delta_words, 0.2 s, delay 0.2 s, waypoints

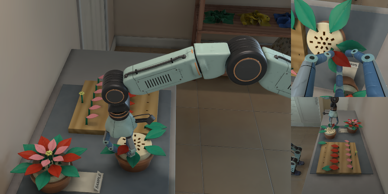R -47 858 911, 9 99 11, -44 13 -89, 35, tips 0 -24 147, 23 12 146, -23 13 147. Base. Camera 976, 1 59 81, 100 -2 0

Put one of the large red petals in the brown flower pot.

R up 10 tipright 1 open 12t500493500i504503501m495503500 B499500500
